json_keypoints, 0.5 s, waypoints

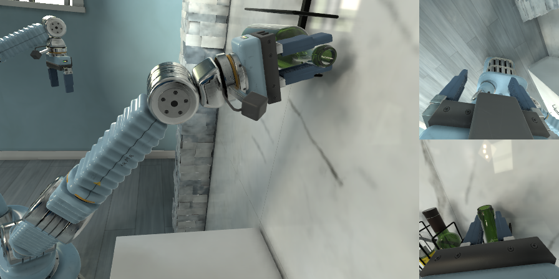R 291 -776 475, 67 -68 31, 22 -21 -95, 29. L 425 202 183, 0 0 -100, 0 -100 0, 94. Camera -146 -876 519, 77 48 -43, 57 -82 9
{"right": {"points": [210.6, -694.8, 438.3, 285.2, -770.9, 498.7, 296.2, -781.4, 451.8]}, "left": {"points": [425.3, 201.5, 303.1, 425.2, 144.7, 183.0, 425.1, 258.7, 183.2]}}

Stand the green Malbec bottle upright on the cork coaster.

{"right": {"points": [146.7, -635.8, 470.8, 230.1, -720.5, 490.5, 231.3, -721.6, 470.2]}, "left": {"points": [424.8, 202.0, 303.2, 424.8, 145.0, 183.2, 424.8, 259.0, 183.2]}}
